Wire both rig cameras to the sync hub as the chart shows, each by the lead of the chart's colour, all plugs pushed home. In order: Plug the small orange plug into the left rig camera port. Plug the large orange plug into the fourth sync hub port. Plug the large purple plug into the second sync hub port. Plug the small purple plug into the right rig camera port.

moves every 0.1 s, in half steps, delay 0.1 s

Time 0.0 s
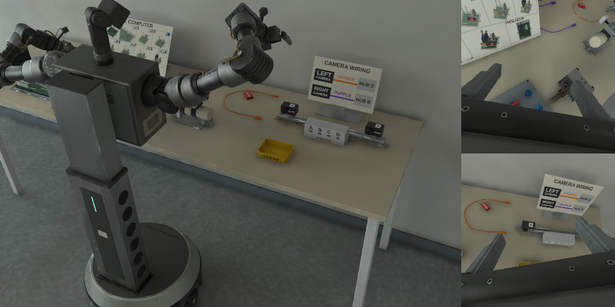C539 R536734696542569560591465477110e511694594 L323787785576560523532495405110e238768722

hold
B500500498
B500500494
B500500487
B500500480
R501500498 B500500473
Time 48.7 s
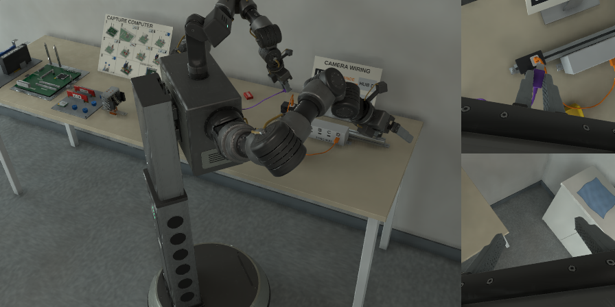C539 R608725539571569517553465423110e523685479 L553796715534591522553501415015e506704747

L563498421500478500500e594466391
L561506423501478498500e586484396
L558522421498478499500e580510402
L553538425498478499500
L544558431500478500500
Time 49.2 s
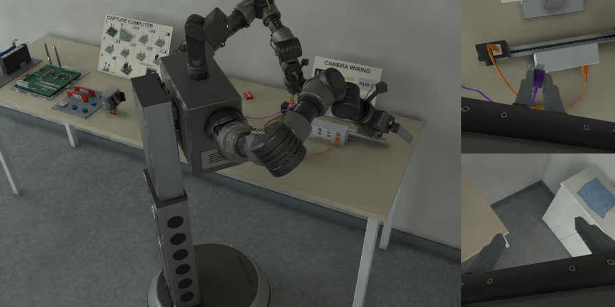C539 R608725539571569517553465423110e522685479 L568800695529591528568501427015e527703721

L536570437501478498500
L525582442501476498500
L519588448499478497500
L516594453498478499500
L515592462500478500500
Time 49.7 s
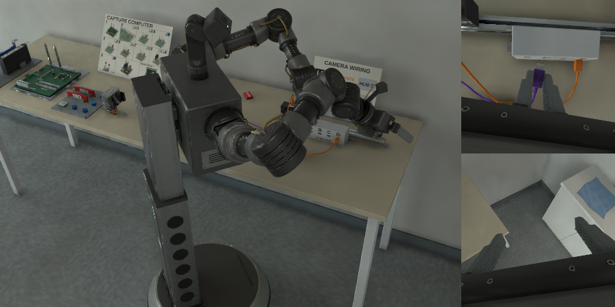C539 R608725539571569517553465423110e522685479 L575820681523591534581501442015e540721702

L517580478500480500500
L514568493501484498500
L511544505499488497500e505534484
L505526510
L502508508500498500500
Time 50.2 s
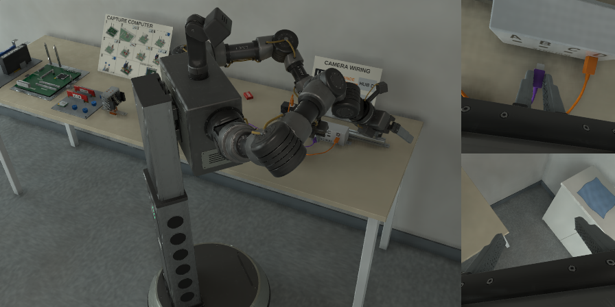C539 R609725539571569517553465423110e522685479 L578834679519591537588500453015e543733695

hold
L500500500
hold
hold
L502498504
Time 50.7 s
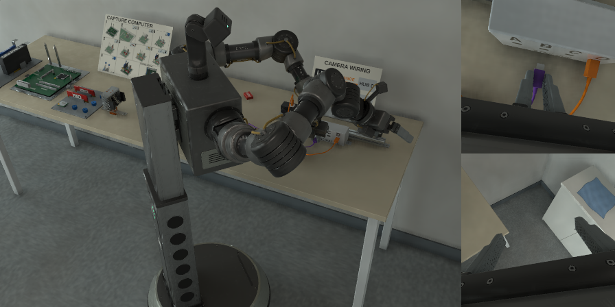C539 R609725539571569517553465423110e523685479 L578835680519591537588501453015e543733695

L505494510
L508494517
L510496521
L511498524500498500500
L513498525
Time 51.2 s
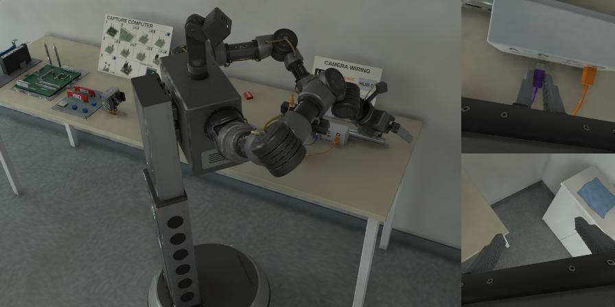C539 R608725539571569517553465423110e523685479 L580834684519591537588501453015e543733698

L511500524
L509500520
L510502518
hold
L507502514
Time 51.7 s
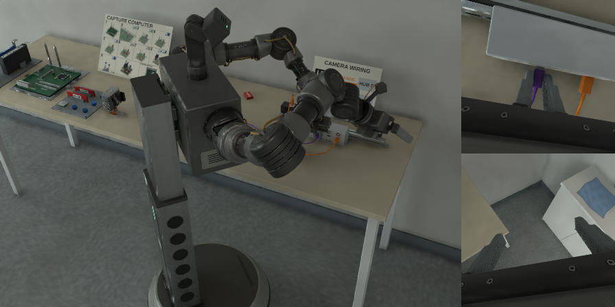C539 R608725538571568517553465423110e522685479 L581834686518592536588501453015e542733700

L508502517
hold
hold
L508502517
L510502518
hold
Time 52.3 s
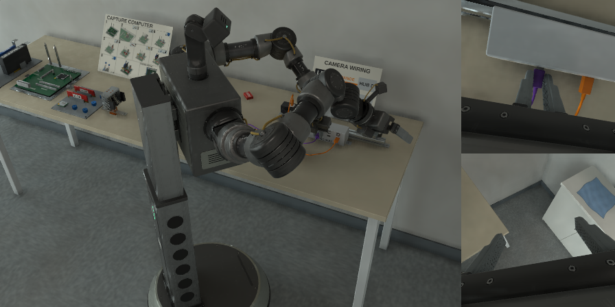C539 R608725538571568517553465423110e522685479 L581834686518592536588501453015e542733700

hold
L507502514
L506502516
hold
L508502517
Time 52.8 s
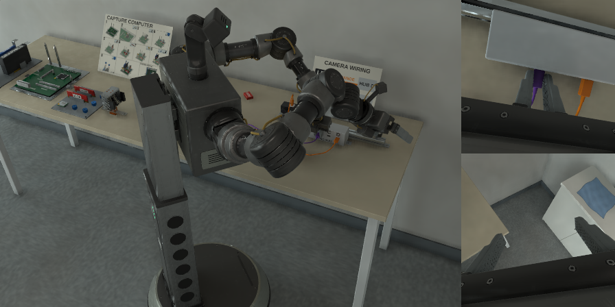C539 R608725538571568517553465423110e523685479 L582834687518592536588501453015e542733700

hold
hold
L500502500501500498500
L498502499502500497500
hold
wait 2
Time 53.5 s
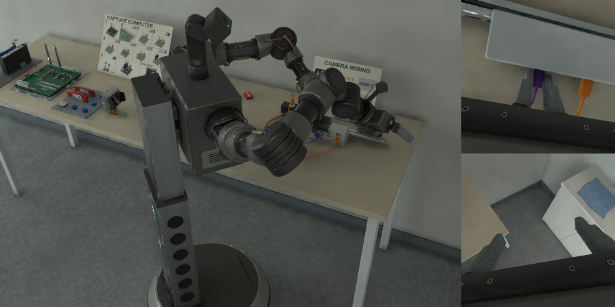C539 R609725539571569517553465423110e523685479 L582834687519591536589500453015e542733700

hold
hold
hold
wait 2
L498502499502500501514
hold
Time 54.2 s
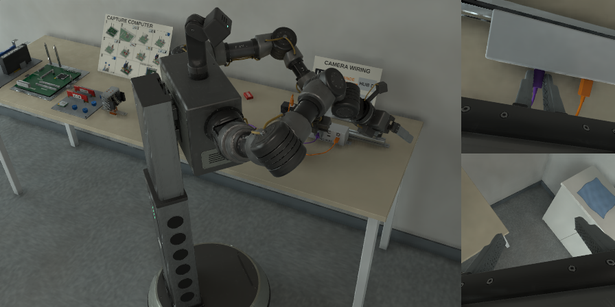C539 R608725539571569517553465423110e523685479 L582834687519591537588500453015e542733700

hold
L500498500
hold
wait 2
L499490497
L496476495
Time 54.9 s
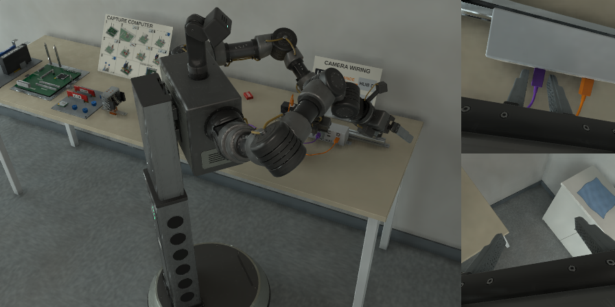C539 R608725539571569517553465423110e522685479 L581834686519591537588501453029e542732699

L491452492500498500500
L484432492500492500504e496444500
L471414500501486498500e490418501
L457406515501478498500e483398501
L445414538503470499500e476398508
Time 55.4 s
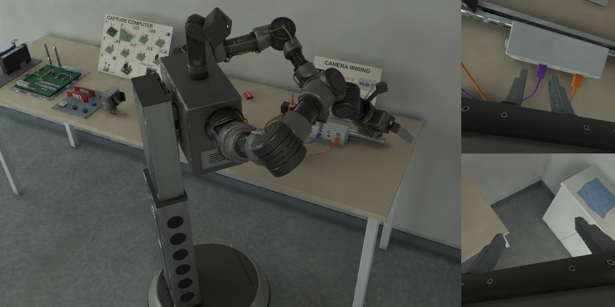C539 R609725539571569517553465423110e523685479 L576817686517591539592500461033e540717700

L433428557504466500500e470404514
L426442567504464500500e467426529
L422448573504462500500e464442546
L416458575504462500500e462450547
L411464576504462500500e460448541
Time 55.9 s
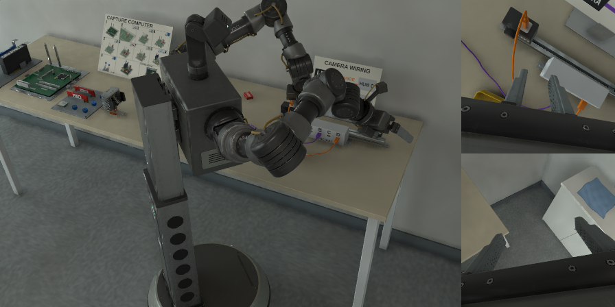C539 R609725539571569517553465423110e522685479 L559802702505589545599500490033e532699708

L406474573503462502500e460458543
L402482570503462502500
L395490570505462503500
L392496571505462503500
L389504569505462503500
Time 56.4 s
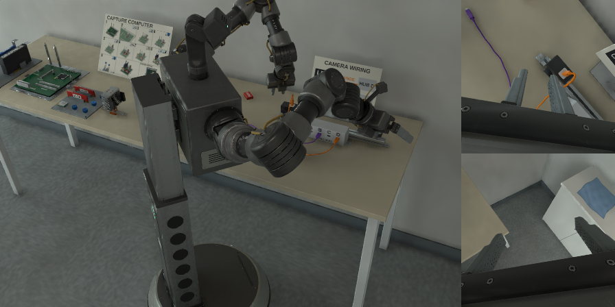C539 R608725539571569517553465423110e523685479 L534798719489587548598500521033e522692722

L385512564503462502500
L384526558505462503500e462524566
L386542555505464503500e467536562
L392560549505464503500e475556560
L395574544503464502500
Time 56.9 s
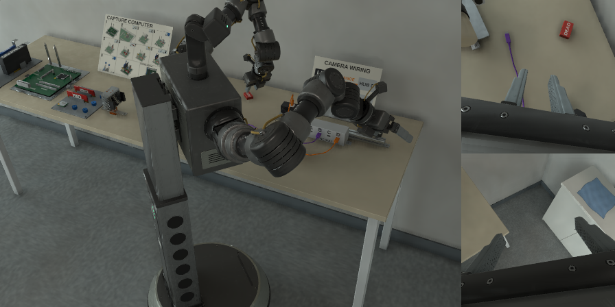C539 R608725539571569517553465423110e522685479 L506806734473585545586500551033e513700739

L400582538503464502500e471592567
L403586533503464502500e460606569
L411578528503468502500e453602562
L427566522502474504500e452584552
L450544515502482501500
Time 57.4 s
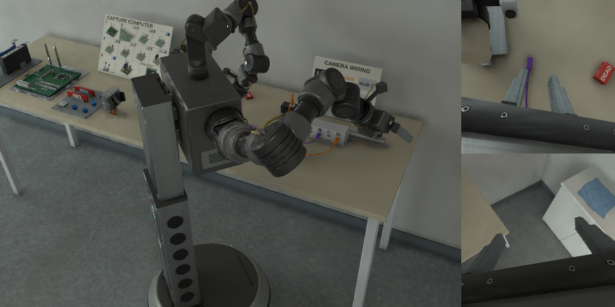C539 R608725539571569517553465423110e522685479 L484825742460583537568500573033e503723755

L469528508502488501500
L485514505
hold
L500500500
hold
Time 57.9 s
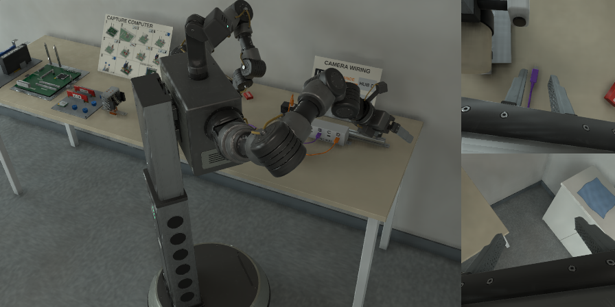C539 R608725539571569517553465423110e522685479 L480829743457583536564500577033e500727757

hold
L498508499500500500494
L497522501
L492544502
L490556505
L491550503
L493534503
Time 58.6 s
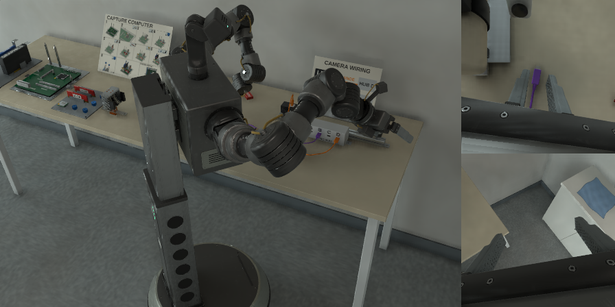C539 R608725539571569517553465423110e522685479 L478838744457583536564500577027e501736757

L497518501
hold
hold
L500498500500500500472
hold
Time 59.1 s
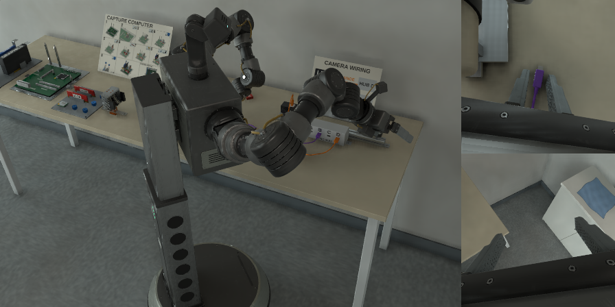C539 R608725539571569517553465423110e522685479 L478841744457583536564500577026e501738757

hold
L500500500
hold
hold
L500490500
L502478501
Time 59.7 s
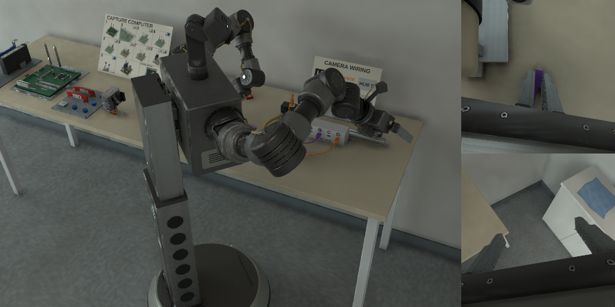C539 R608725539571569517553465423110e522685479 L478840744457583536564500577012e501737757

L506456499497500498500
L509438497496498495500
L524420489494498491500
L540412483490498489500
L560416474486496484500
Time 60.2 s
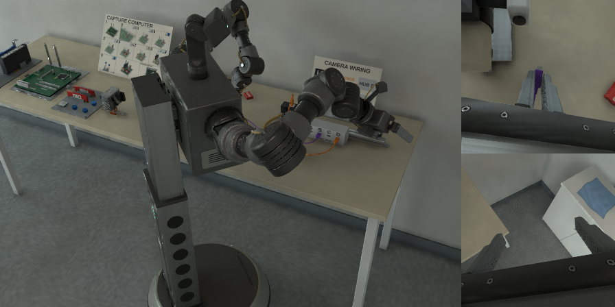C539 R608725539571569517553465423110e522685479 L482825742462587532564500577012e494723760

L577424469485496483500
L590438463484496480500
L598448459482496479500e494446487
L602452456484496478500e501452484
L599454457484496478500e500460486
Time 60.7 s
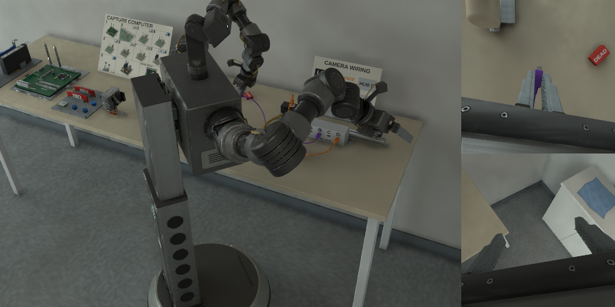C539 R608725539571569517553465423110e522685479 L504809733476595518561500579012e491707758

L599454457484496478500
L599454457484496478500
L600454455484496478500
L600458455484496478500
L602464456484496478500
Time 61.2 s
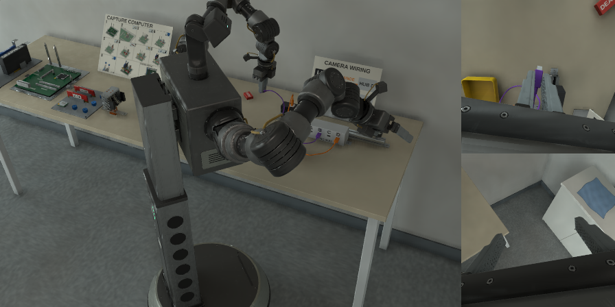C539 R608725539571569517553465423110e522685479 L529798722494600504558500581012e492701755

L606472457484496478500e520492487
L606482457484496478500e529500485
L608488458485496476500e531508485
L607496459485496476500
L609500461485496476500
